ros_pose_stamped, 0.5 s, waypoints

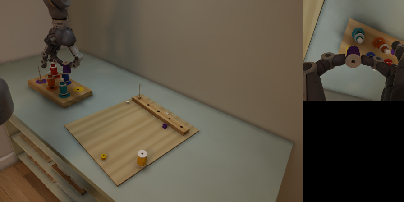R 566 230 185, 0 0 -100, -20 98 0, 29, tips 0 -28 157, 30 95 176, 0 24 159, -30 107 171. Base. Camera -55 -521 606, 76 37 -53, 49 -87 8
pose: {position: {x: 0.5662, y: 0.2301, z: 0.1849}, orientation: {x: -0.102, y: 0.995, z: -0.001, w: 0.002}}
gripper: {position: 0.0287}
thumb: {thumb_x: 0.0000, thumb_y: -0.0277, thumb_z: 0.1573}
index: {index_x: 0.0303, index_y: 0.0947, index_z: 0.1758}
middle: {middle_x: 0.0000, middle_y: 0.0243, middle_z: 0.1591}
ring: {ring_x: -0.0303, ring_y: 0.1066, ring_z: 0.1712}
base: {forward: 0.0000, left: 0.0000, turn_left: 0.000}

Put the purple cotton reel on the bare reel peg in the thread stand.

pose: {position: {x: 0.5680, y: 0.3490, z: 0.2126}, orientation: {x: -0.102, y: 0.995, z: 0.000, w: 0.002}}
gripper: {position: 0.0140}
thumb: {thumb_x: 0.0000, thumb_y: -0.0228, thumb_z: 0.1554}
index: {index_x: 0.0303, index_y: 0.0947, index_z: 0.1757}
middle: {middle_x: 0.0000, middle_y: 0.0179, middle_z: 0.1566}
ring: {ring_x: -0.0303, ring_y: 0.1080, ring_z: 0.1705}
base: {forward: -0.0001, left: 0.0000, turn_left: 0.000}
